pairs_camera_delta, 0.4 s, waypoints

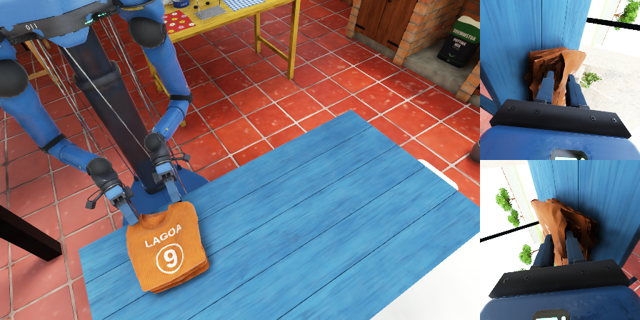R -350 204 901, 59 79 -15, -18 31 93, 26. L -220 136 941, 40 89 -22, 9 -27 -96, 26. Base. Camera 1676, -7 -61 -79

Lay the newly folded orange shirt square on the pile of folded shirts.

R: position x=-12 y=-19 z=+3 rotation rx=+0.2 ry=-0.1 rz=+0.0 | L: position x=-12 y=-19 z=+3 | base forward=+0 left=+0 turn_left=+0.0
